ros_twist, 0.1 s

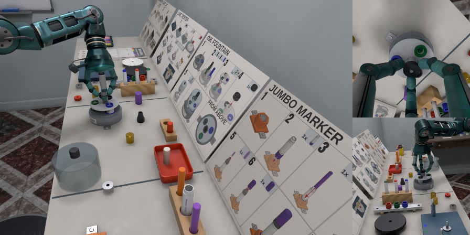R 488 101 940, 0 0 -100, -2 100 0, 30, tips 0 -23 152, 20 12 153, -20 11 152. Camera 447 -706 1361, 31 78 -55, 94 -34 4

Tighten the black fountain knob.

twist: {linear: {x: 0.000, y: 0.000, z: 0.000}, angular: {x: 0.00, y: 0.00, z: 0.00}}
gripper: {position: 0.045}
thumb: {thumb_x: 0.000, thumb_y: -0.015, thumb_z: 0.000}
index: {index_x: 0.011, index_y: 0.004, index_z: 0.000}
middle: {middle_x: -0.012, middle_y: 0.006, middle_z: 0.000}
